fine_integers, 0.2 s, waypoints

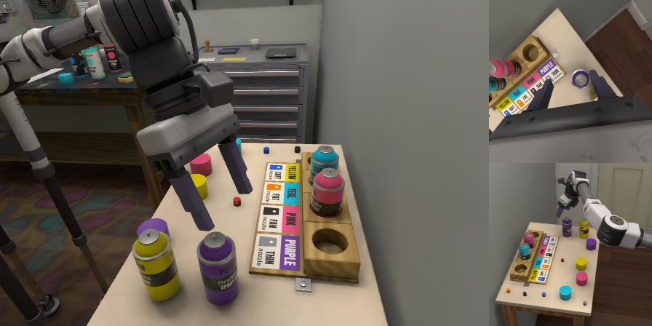R 746 -428 1013, 30 -23 -92, -62 -78 0, 70. Camera 766 -722 1248, 3 85 -52, 100 -6 -6
74613,-42836,101297,27994,-9773,5589,6998

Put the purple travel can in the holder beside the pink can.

73059,-43837,99899,27957,-9822,5533,6998
